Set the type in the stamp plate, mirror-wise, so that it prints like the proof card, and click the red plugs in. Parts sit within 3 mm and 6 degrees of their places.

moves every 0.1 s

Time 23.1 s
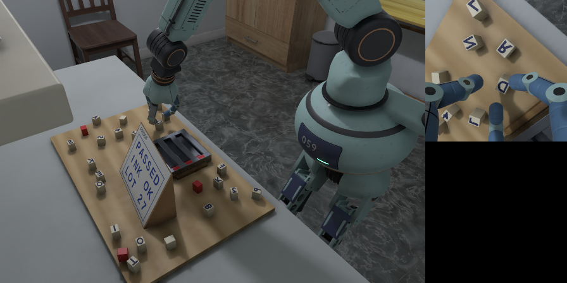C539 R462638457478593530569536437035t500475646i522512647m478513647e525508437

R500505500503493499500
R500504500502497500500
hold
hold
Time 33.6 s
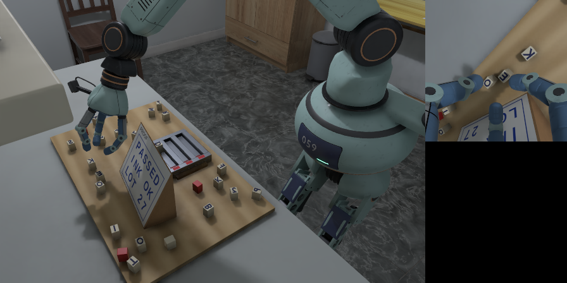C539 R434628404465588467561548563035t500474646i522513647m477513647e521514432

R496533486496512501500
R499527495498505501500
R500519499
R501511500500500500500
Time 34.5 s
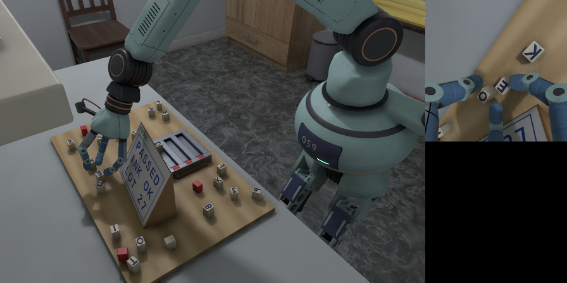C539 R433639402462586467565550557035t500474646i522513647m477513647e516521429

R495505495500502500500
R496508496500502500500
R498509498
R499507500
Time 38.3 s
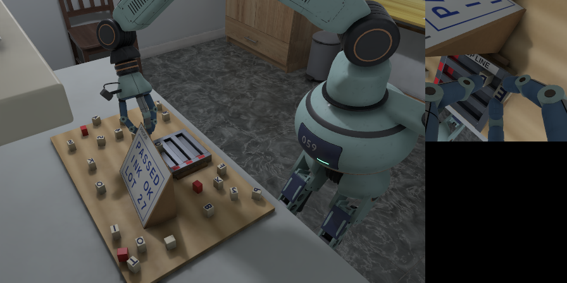C539 R459634432526588460454548575025t500475646i516508647m484509647e511527448

R515507493498494499500
R506506496499498499500
R502504498
R500502500
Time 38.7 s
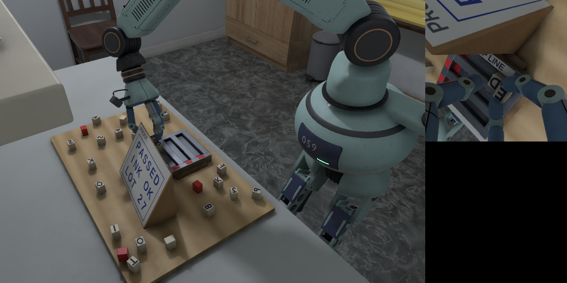C539 R464637430529587459450550571025t500475646i516508647m484509647e511527447

hold
hold
R500500500
R502500499500501500500
R503501499501503500500
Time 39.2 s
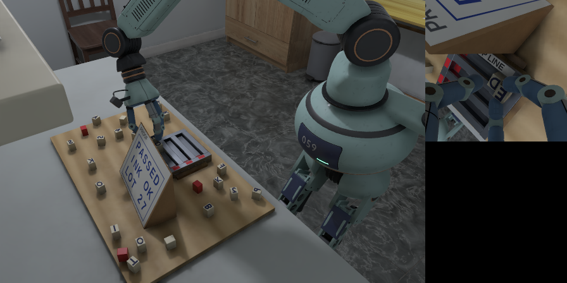C539 R464637430529587459451550571025t500475646i516508647m484509647e511526447

R503502498
R502502497500501500500
R501502497
R502503498
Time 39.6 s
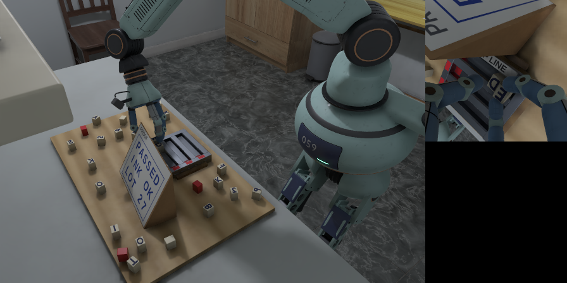C539 R465638429528587459452549573025t500475646i516508647m484509647e512526446

R503503497
R503502496
R503502496
R503501496
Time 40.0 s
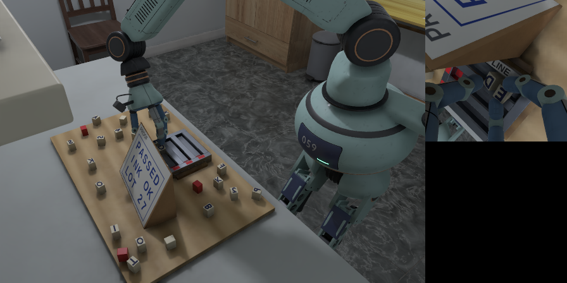C539 R466639427528587459452550573025t500475646i516508647m484509647e512526446

R502501496
R502501497
R501503498
R500504500
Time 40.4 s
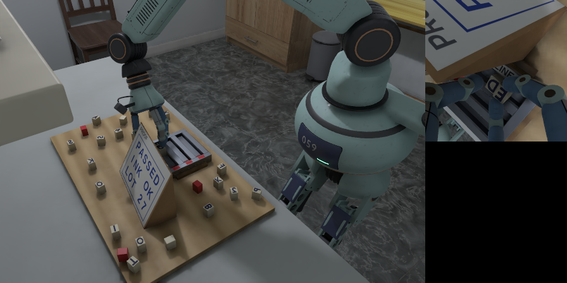C539 R467640426528587459452549573025t500475646i516508647m484509647e512525445

R500504500
R500503500
hold
hold
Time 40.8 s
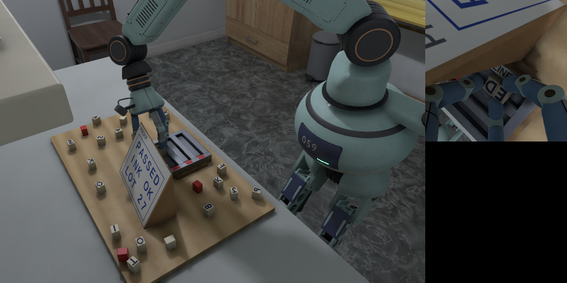C539 R467641426528587459452549573025t500475646i516508647m484509647e511526445

Ri503502500m497502500
hold
hold
Ri503502499m497502499
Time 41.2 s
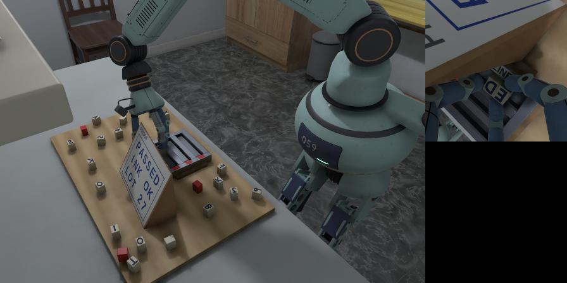C539 R467641426528587459452550573029t500475646i519510647m482511647e511526445

Rm497502500
Ri503502500m496502500
Ri503503500
Rm498501500
hold
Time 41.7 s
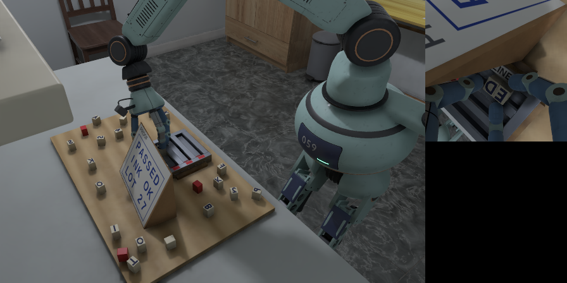C539 R467641426528587459452550573035t500475646i522513646m478513646e511526445

hold
R500499500
R500497500
R500493500
R499490502500501500500
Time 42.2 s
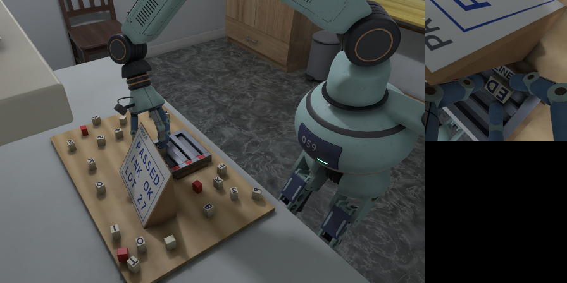C539 R467639426528587459452550573036t500475646i523513646m478513646e512525445

R495490508502505501500
R488491516504510501500
R480494525506516501500
R471498532507523502500
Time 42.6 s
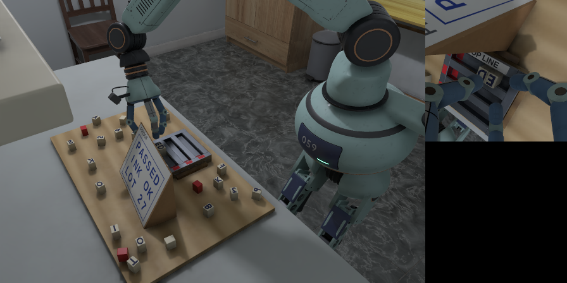C539 R461636433521589460463545581036t500475646i523513646m478513646e513523448

R460499534508532504500
R452500531508538505500
R445500522505543506500
R441501510502545508500
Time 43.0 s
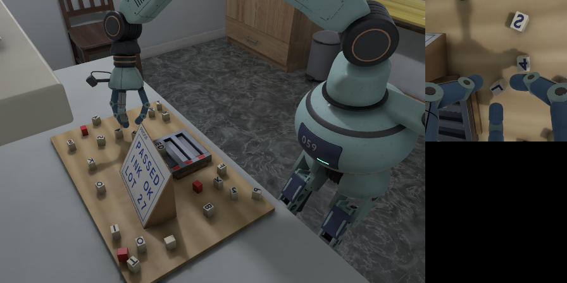C539 R440636445494594465510535593036t500475646i523513646m478513646e512526453

R442502496499543508500
R444502483497540509500
R454502477496533508500
R463502476495526507500
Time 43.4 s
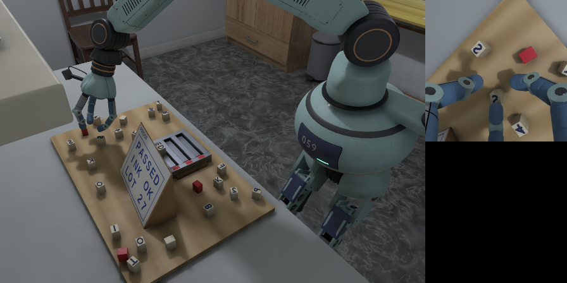C539 R416636440466591474557541571036t500475646i523513646m478513646e509531448

R472503478495519506500
R479503481496514505500
R487504487497508504500
R493505494498504502500
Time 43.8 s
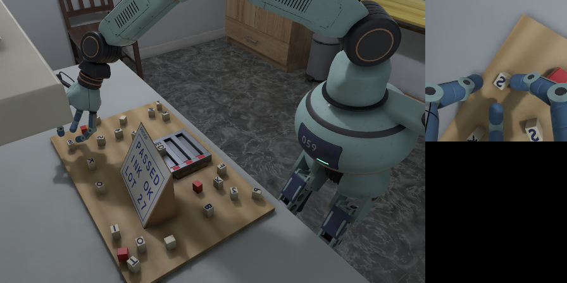C539 R406638433455587477568549555036t500475646i523513646m478513646e507536443

R497503498
hold
hold
hold
R496503499
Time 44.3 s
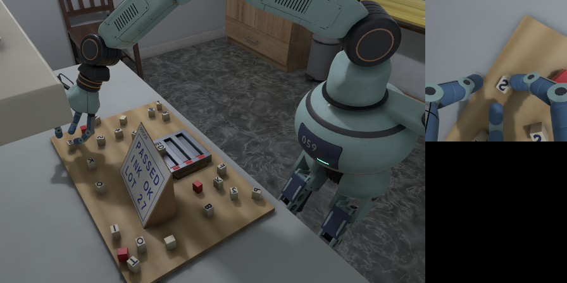C539 R406639432454586477568550553036t500475646i523513646m478513646e506537443

R493506498
R494508498
R497509499
R499509500
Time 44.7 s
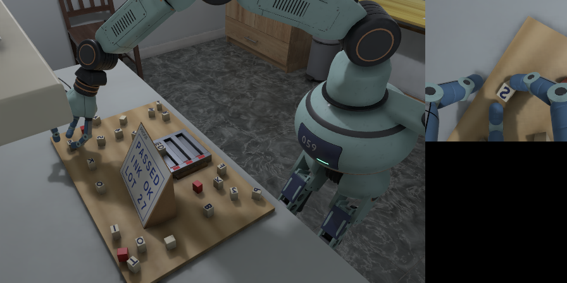C539 R403642432455586477568550553036t500475646i523513646m478513646e505541443

R500506500
R500503500
R500502500
R500501500500501500500
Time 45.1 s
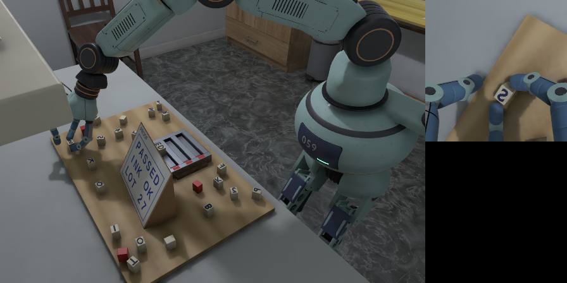C539 R403644432454586477568550553036t500475646i523513646m478513646e504542443

hold
hold
Ri497498501m503498501
hold
hold
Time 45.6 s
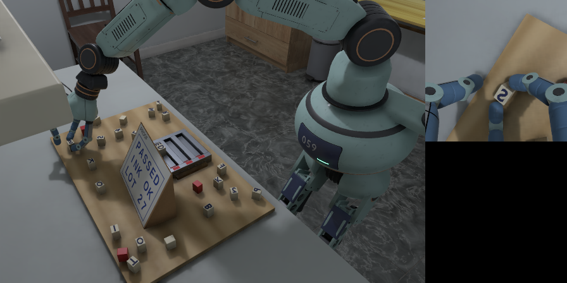C539 R403644432454586478569550553033t500474646i521512647m479512647e504542443

Ri497498500m504498500
Ri496498499m505498499
Ri496498499m504498499
Ri496498499
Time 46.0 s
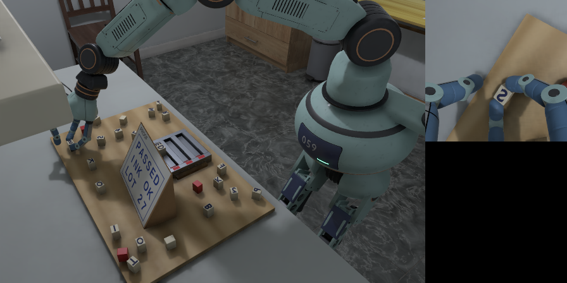C539 R403644432454586478569550553028t500474646i518510647m483510647e504542443

Ri496498500m503498499
Rm505498499
Ri497498500
Ri495498499m506499499
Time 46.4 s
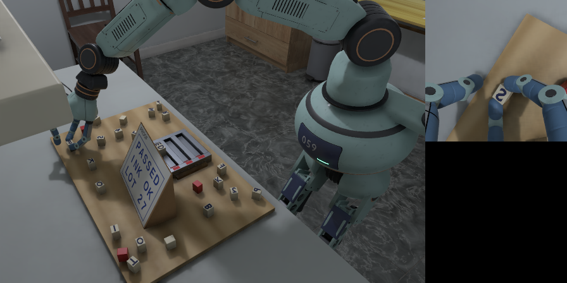C539 R403644432454586478569550553026t500475646i517509648m484508647e504542443

Ri494498498m506499498
R500499500i493499497m507499497
R500497501
R500495501501499500500
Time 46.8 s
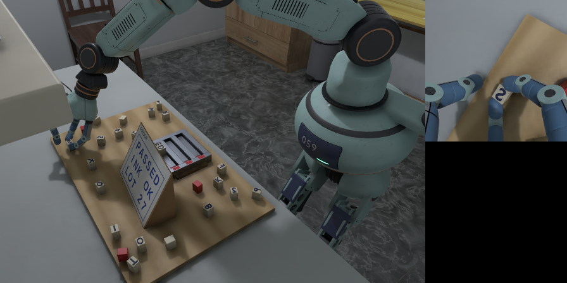C539 R403643432454586478569550553025t500475646i517508647m484508647e504542443

R503488501501498500500
R508481501502495499500
R520480503504485496500
R534484505506475494500
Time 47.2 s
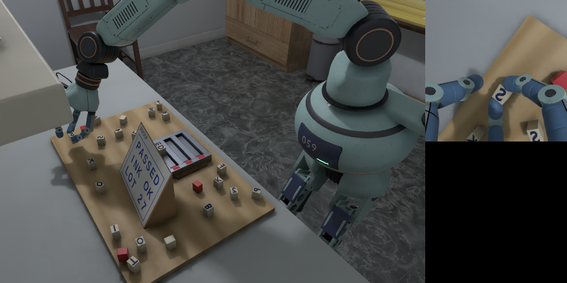C539 R408637433459588476563546562025t500475646i517508647m485508647e507535444

R546489509506466493500
R553494513505460493500
R556498514503458493500
R557499513500457494500
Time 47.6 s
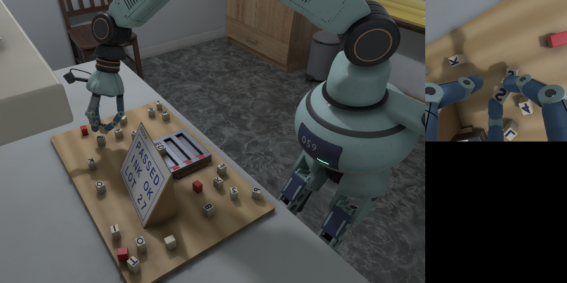C539 R430634437483593467523536590025t500475646i517508647m485508647e512526448

R556500505497456495500
R553502497494459496500
R547503489493464497500
R537503484493472497500
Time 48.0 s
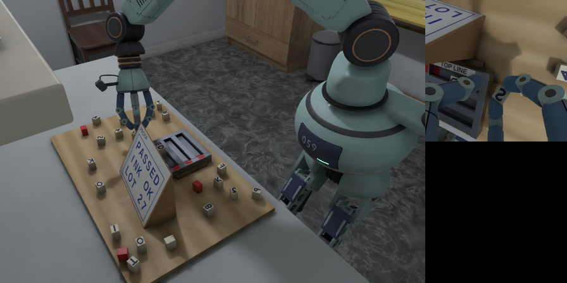C539 R454634437510590458470543585025t500475646i517508647m485508647e514523450

R528505482493478498500
R519506484494485499500
R511507490497491499500
R505506495499496499500
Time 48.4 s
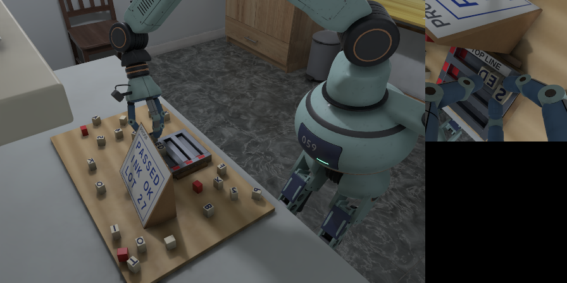C539 R463636430522587455452549572025t500475646i517508647m485508647e513524448

R502504498
hold
hold
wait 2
R501502499500501499500
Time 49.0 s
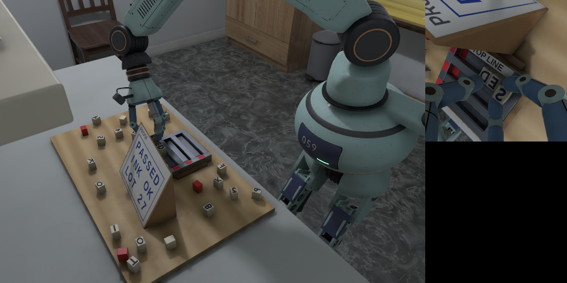C539 R464637430523587455451550572025t500475646i517508647m485508647e513524448

R503503498
R503502498
R502502498
R501503497
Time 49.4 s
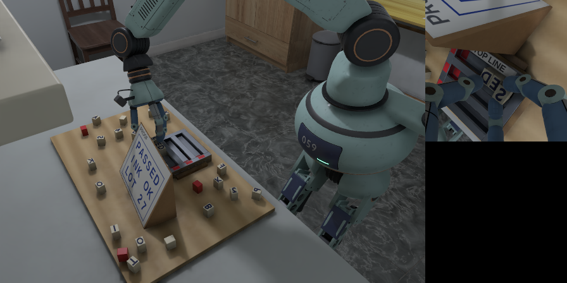C539 R465638429523586455452550572025t500475646i517508647m485508647e513524448

R502503497
R503502496
R503501496
R503501496
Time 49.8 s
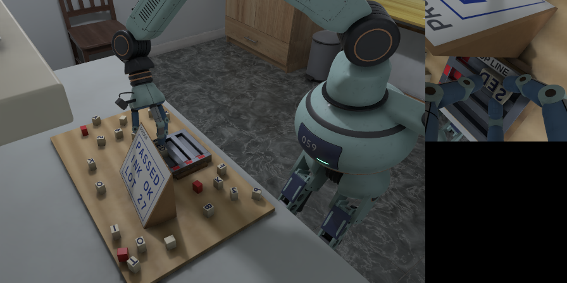C539 R466639428523586455452550572025t500475646i517508647m485508647e513524447

R503502496
R502502497
R502502498
R501503499
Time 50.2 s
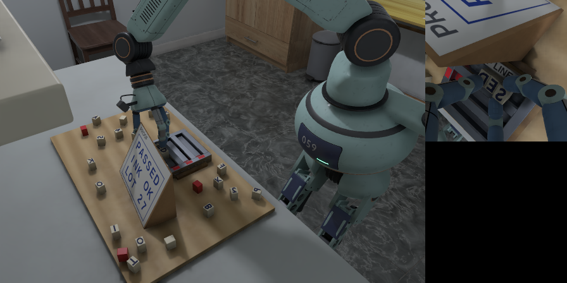C539 R467640426523586455452550572025t500475646i517508647m485508647e513524446

R500504500
R500503501
R500502501
hold
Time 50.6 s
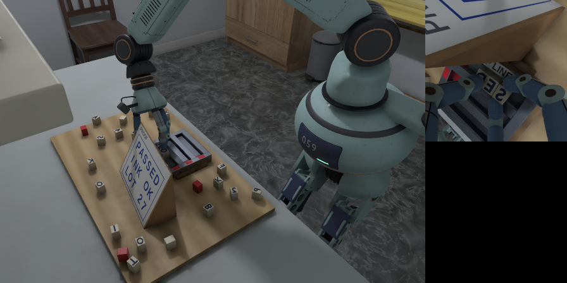C539 R467641426523586455452550572025t500475646i517508647m485508647e512525446

hold
R500500500i503502500m497502500
hold
hold
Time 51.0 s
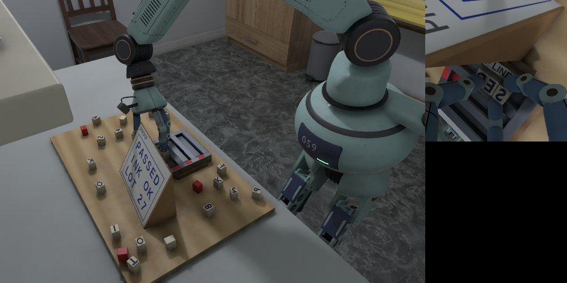C539 R467641426523586455452550572027t500475646i519509647m483509647e512525446

Ri503502499m497502499
Ri503502500
Ri504502500m496502500
Rm496503501
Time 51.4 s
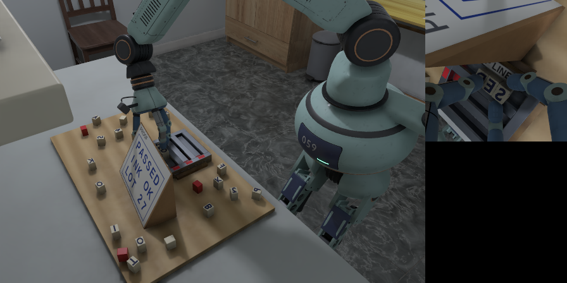C539 R467641426523586455452550572032t500475646i522511647m480510646e512525446

Ri501501500
Rm495504502
Rm494505502
Rm494506502
hold
Ri499501500m499502500
R500500500
R500498500m500502501
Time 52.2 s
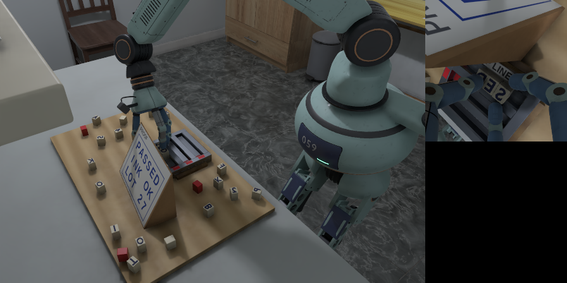C539 R467641426523586455452550572035t500474646i522513647m478512646e512525446

R500493500
R499490501m500500501
R496490506501502500500m500499500
R491493512502505500500
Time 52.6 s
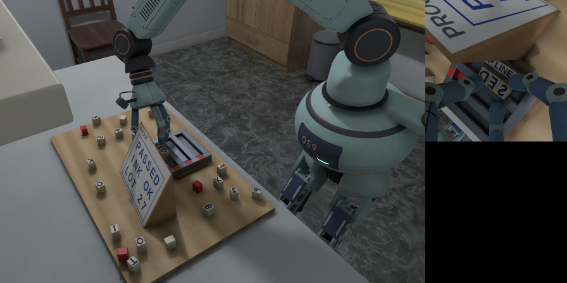C539 R466637427523587456453550573035t500474646i522513647m478513647e514523446

R482496519503509500500
R474498524504513500500
R465499526505516500500
R458500523505519500500
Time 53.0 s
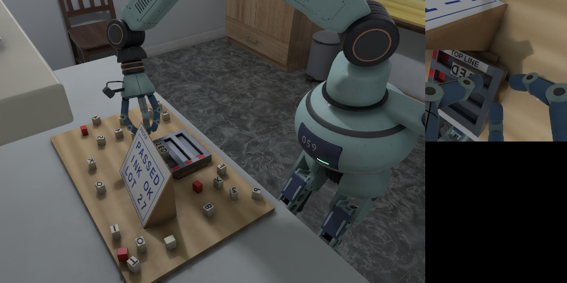C539 R455636437515589457467545583035t500474646i522513647m478513647e512526451

R454501515505520500500
R452501506505519500500
R457502498504517501500
R464503494503514501500
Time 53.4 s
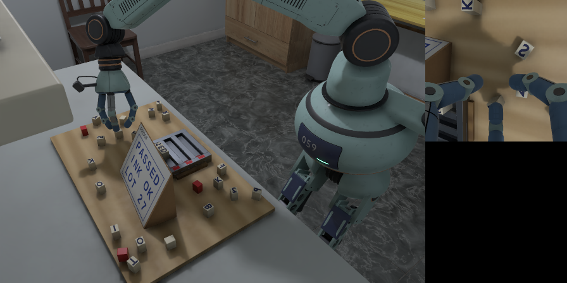C539 R434637441504592461493539592035t500474646i522513647m478513647e507536453

R472503492501510501500
R479503492501508501500
R487504495501505501500
R494505497500502501500
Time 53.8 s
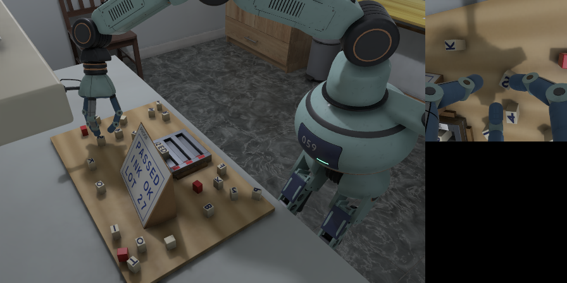C539 R425638438499593463504537593035t500474646i522513647m478513647e504544451

hold
hold
hold
R499503498
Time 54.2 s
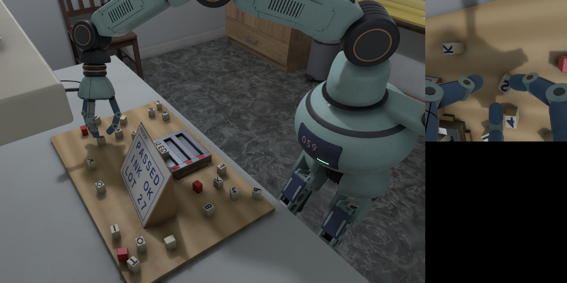C539 R424639438498593463504538593035t500474646i522513647m478513647e504544451

R497505497
R497508497500501500500
R499509499
R500508500
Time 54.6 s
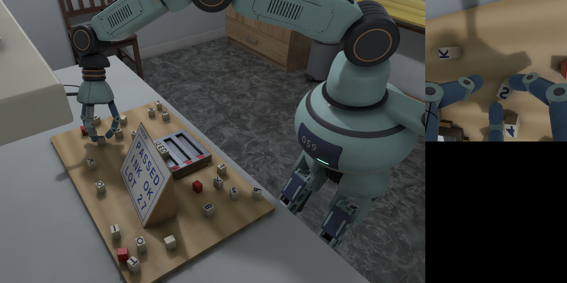C539 R423642436498593463505538593035t500474646i522513647m478513647e503547451

R500506500
R500504500
hold
hold
